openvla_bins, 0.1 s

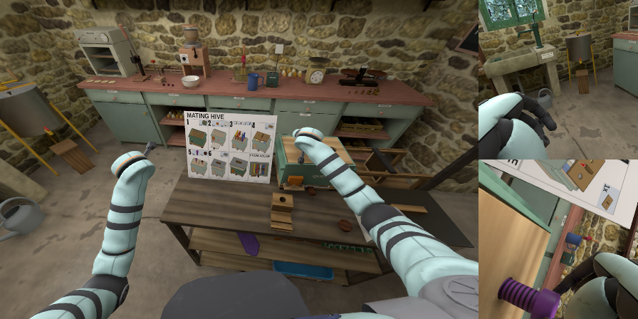R 293 -91 722, 70 11 71, -53 -59 61, 17, tips 13 19 104, 12 59 105, 5 37 53. L -355 34 577, -1 18 98, 99 10 -1, 23, tips 14 -14 91, 14 -64 91, 5 -36 62. Base. Head -6 45. Camera 1566, 0 -71 -71

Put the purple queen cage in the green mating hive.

128 129 128 128 128 128 5 128 128 128 128 128 128 128 128 128 128 128 128 128 128 128 75 128 128 128 128 128 128 128 128 128 128 128 128 128 128
